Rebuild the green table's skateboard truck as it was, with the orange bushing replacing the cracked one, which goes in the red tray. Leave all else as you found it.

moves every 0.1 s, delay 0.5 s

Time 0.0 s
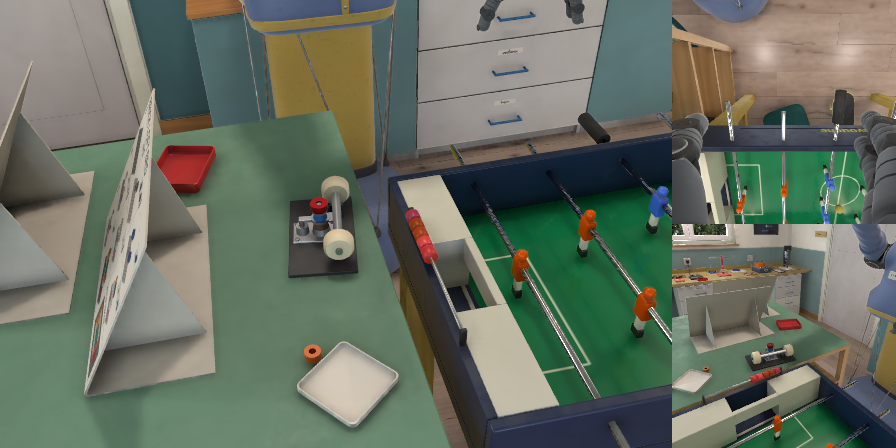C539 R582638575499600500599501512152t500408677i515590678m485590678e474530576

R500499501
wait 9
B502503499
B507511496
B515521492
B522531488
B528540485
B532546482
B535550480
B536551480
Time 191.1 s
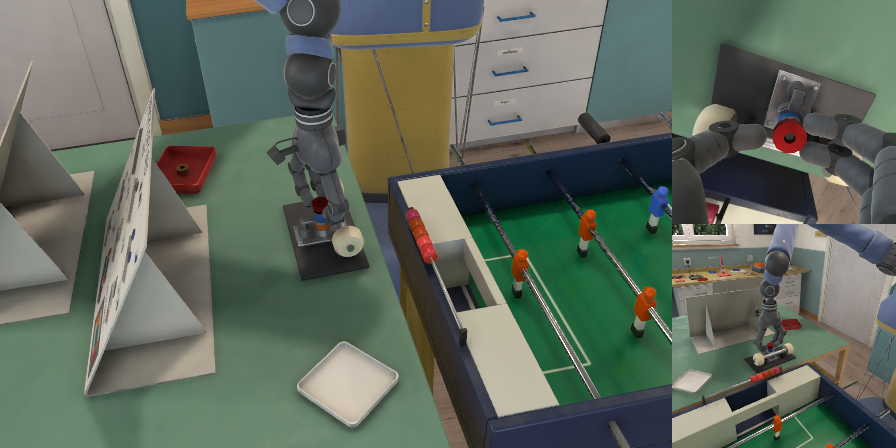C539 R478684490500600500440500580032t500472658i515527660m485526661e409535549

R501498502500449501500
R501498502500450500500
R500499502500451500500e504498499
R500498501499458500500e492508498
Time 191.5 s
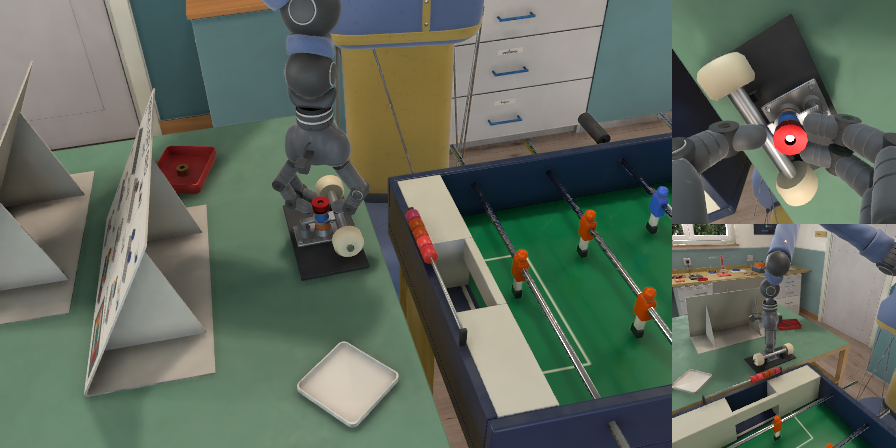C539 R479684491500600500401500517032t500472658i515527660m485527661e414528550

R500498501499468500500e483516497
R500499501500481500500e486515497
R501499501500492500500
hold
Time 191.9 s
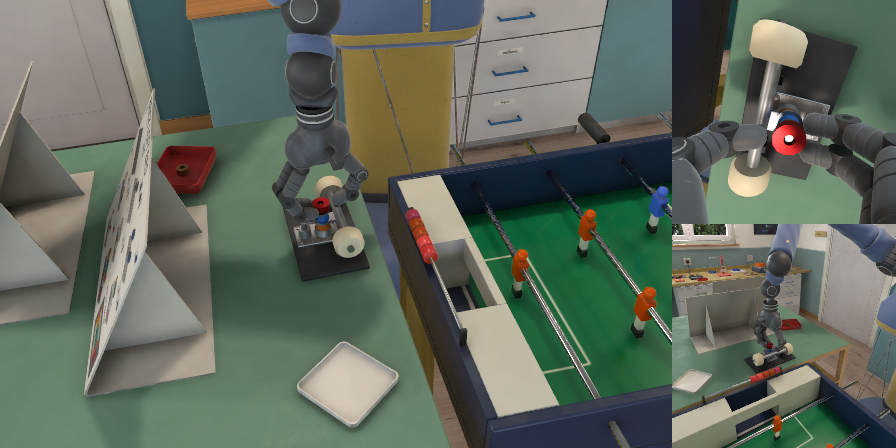C539 R479684492500600500422500437032t500472658i515527660m485527660e420523551

hold
Rt500501500i500498500m500499500e494508498
R499499501500501500500t500505500i500495500m500495500e491512497
Ri500495500m500500501e490513497
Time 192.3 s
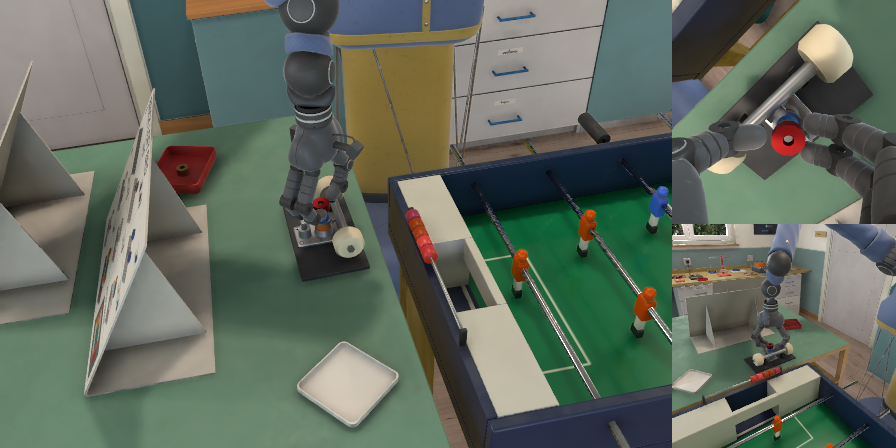C539 R478684491500600500447500415032t500472658i515527660m485527660e415527551

R500499501i500495500m500501500e491513497
R500499501500501501500t500502500i500498500e492513497
R501498501t500499499i500499499m500498499e493512497
R501498501500501500500t500502498i500497498m500495499
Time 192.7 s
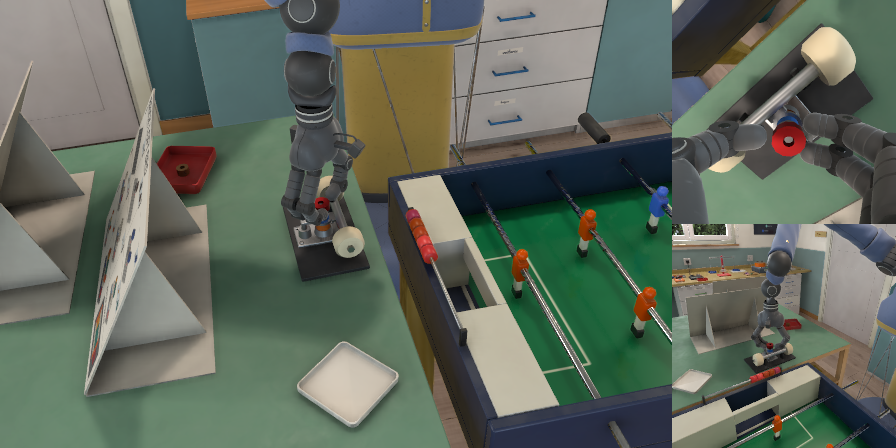C539 R479684492500600500447500415031t500473658i515526660m485526660e413529551

R501499501500504500500t500505497i500494497m500493498
R501499501500513500500t500506497m500494498
R501498501500523500500t500505498
R501498501500535500500
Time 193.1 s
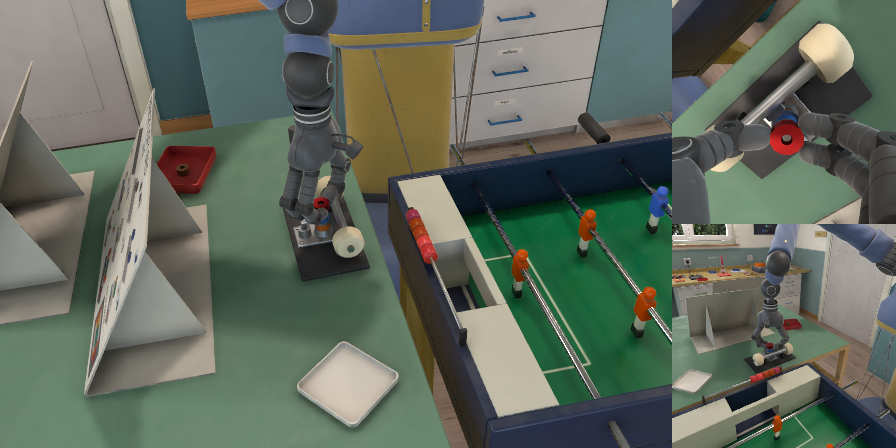C539 R478684491500600500445500416025t500477659i515522661m485526660e409533550

R502498500500545500500t500505498i500494498m500495498
R501499500500549500500t500506497m500494498e491516497
R501498500500549500500t500507497i500493497m500493498
R501498499500550500500m500494498
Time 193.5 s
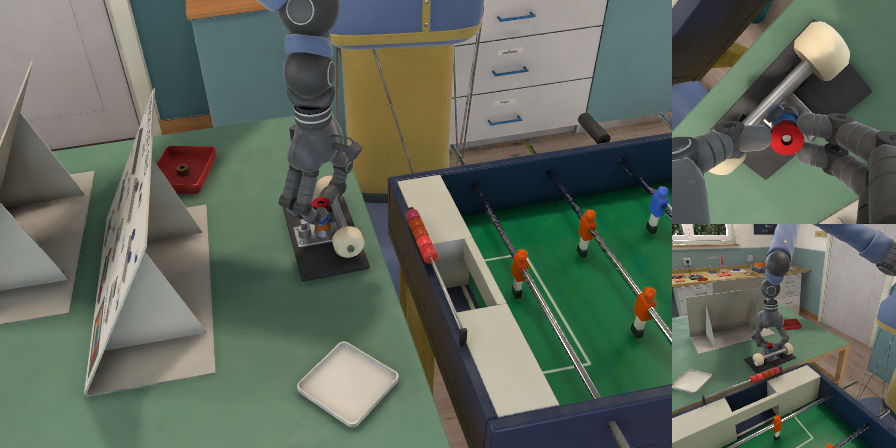C539 R478684491500600500434500424022t500477657i515521660m485522659e407535550

R501499499500550499500t500508497i500492498m500493498e491516498
R501498499500550499500
R500498500500550500500
R500499500500550500500
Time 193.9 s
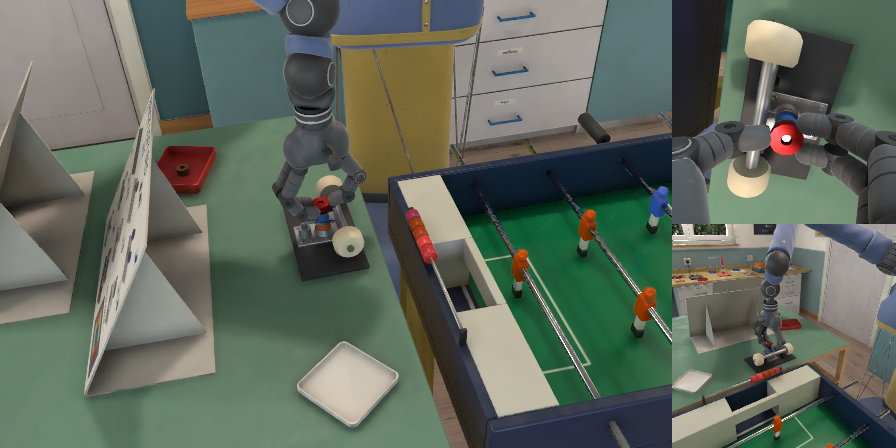C539 R478684491500600500401500489021t500477658i515520660m485522659e403541549

R500499500500550500500e493514498
R500499501500549500500
R500499501500549500500
R500499501500549500500e493515499
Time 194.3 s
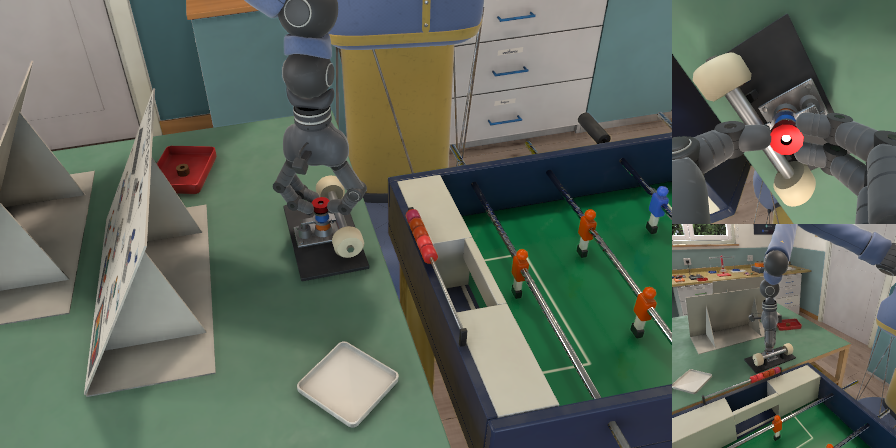C539 R478684491500600500415500552021t500477658i515520660m485521660e399548548

R499499501500549500500
R500499501500549500500e494513499
R499499501500550499500
R500499501500550499500e493513500
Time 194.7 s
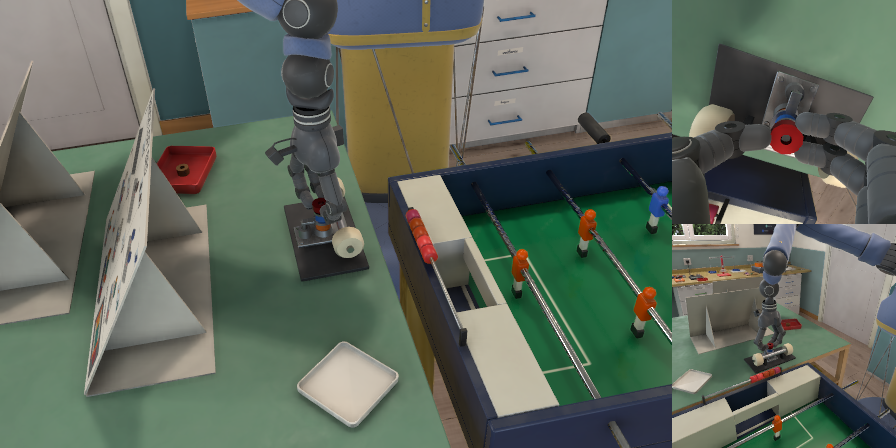C539 R478684490500600500473500596021t500477658i515520661m485521660e396554548

R500499502500549500500
R501499502500548500500
R501498502500547500500e496513499
R500499502500547500500
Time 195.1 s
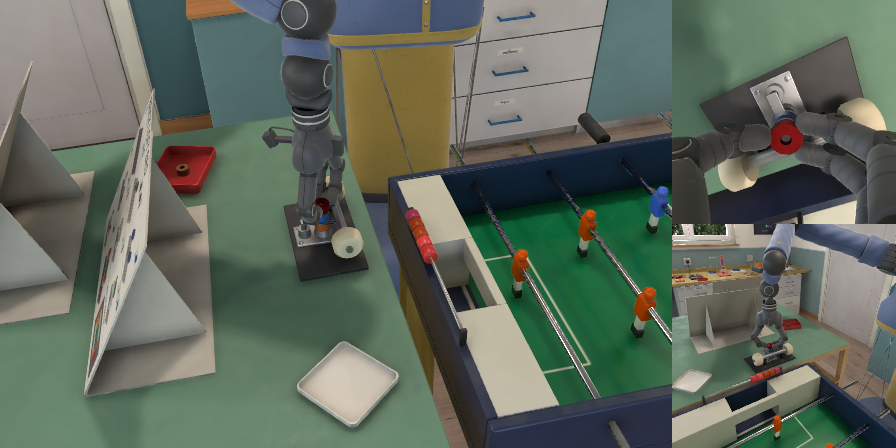C539 R477684491500600500545500589021t500477658i515520661m485521660e393559548

R501499503500547500500e495511500
R501499503500547500500
R502499502500547499500e498510499
R501499502500547499500
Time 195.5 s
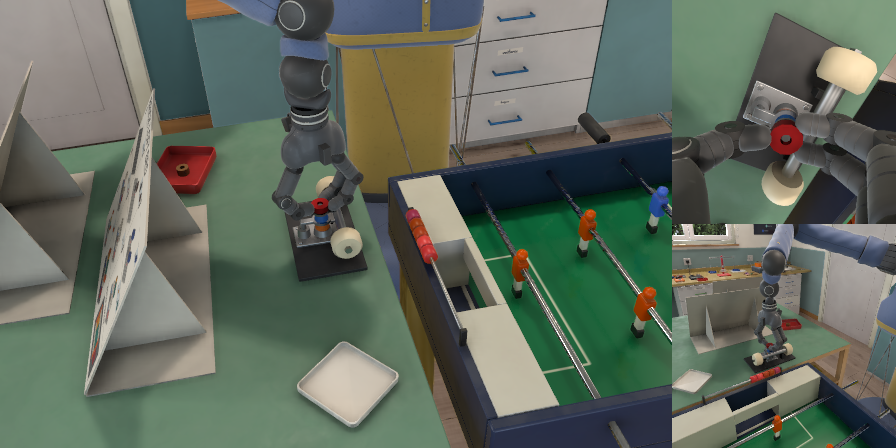C539 R477684491500600500593500536021t500477658i515520661m485521660e391564548

R501498502500547500500
R502499502500548500500e498511499
R502499501500548500500
R502498501500546500500e499507499
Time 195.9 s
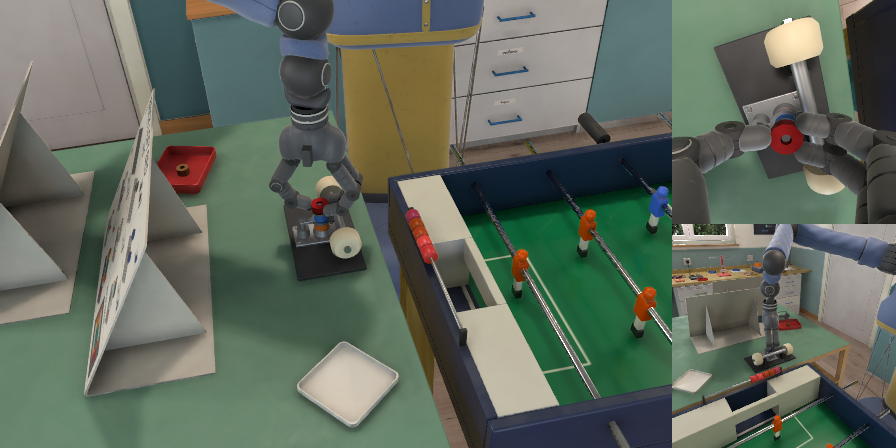C539 R477684491500600500594500466021t500477658i515520661m485521660e389568548

R502499501500539499500e502495500
R502499502500530500500e504482501
R502498502500517500500
R502499501500506500500
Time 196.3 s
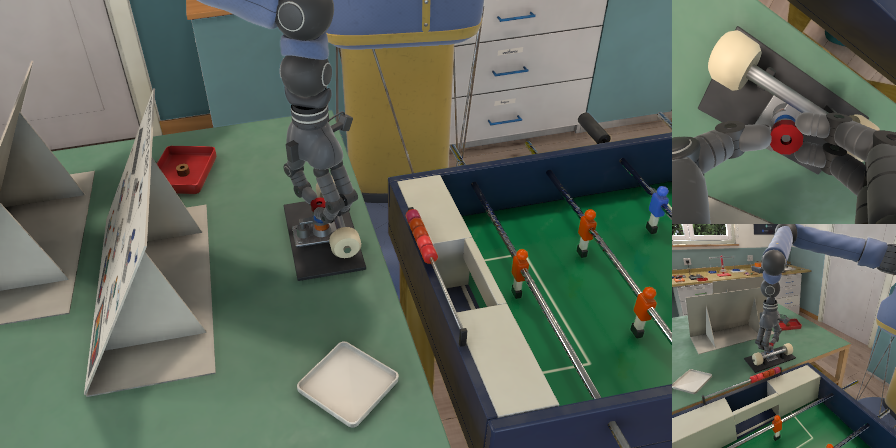C539 R477684492500600500549500413021t500477658i515520661m485521660e388572547

Rt500506498i500495497m500495497
hold
Rt500505498
Rt500502499i500498499m500498499e502495500
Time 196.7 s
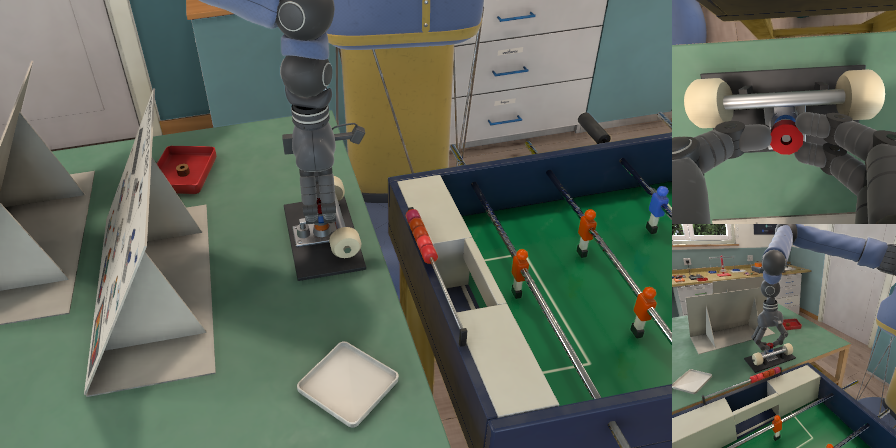C539 R478684492500600500498500400021t500477658i515520661m485521660e390567547

Rt500499500i500500501m500500501e502490501
R501498501500499500500t500498500i500502501m500502501e503490501
Rt500497500i500503500m500503500e502492501
R501499501500496500500t500496500i500504500m500504500
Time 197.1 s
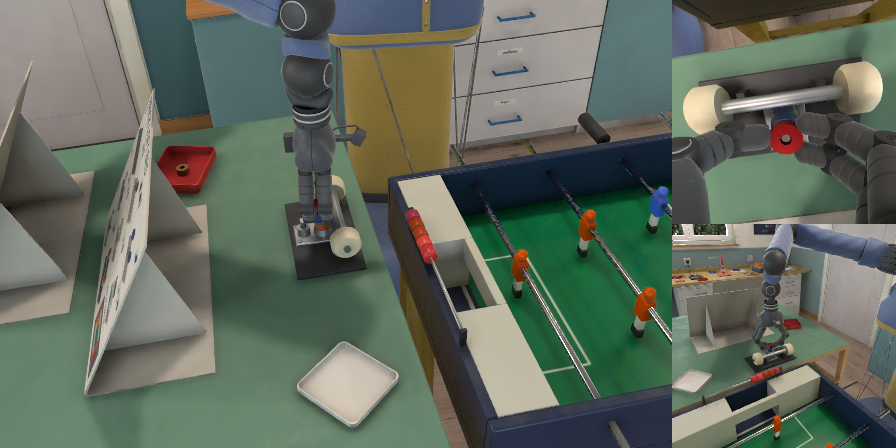C539 R478684492500600500496500400021t500477658i515520660m485521660e390568547

R501499501500492500500i500504500m500504500
R500499501500482500500t500499500i500504500m500502500e502496500
R500498500500470500500i500502499
R500498500499459500500
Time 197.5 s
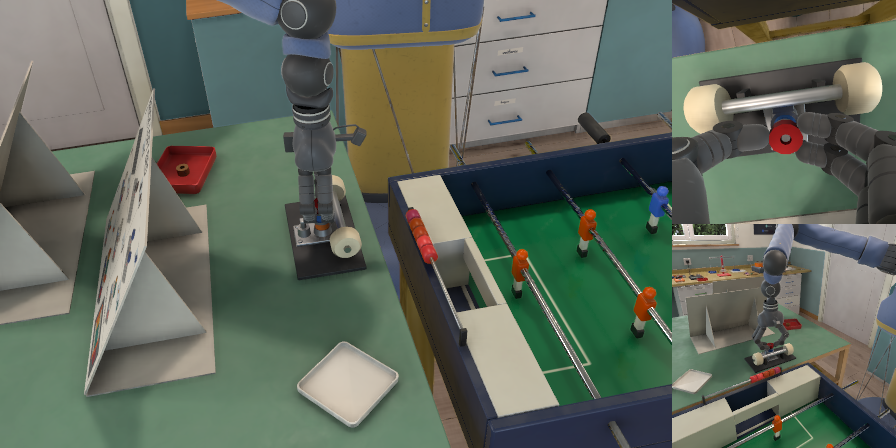C539 R478684492500600500498500400027t500474658i515523661m485524660e391563548

R500499501499454501500e504492500
R500499501500453501500
R501498500500455500500
R500498499500455500500
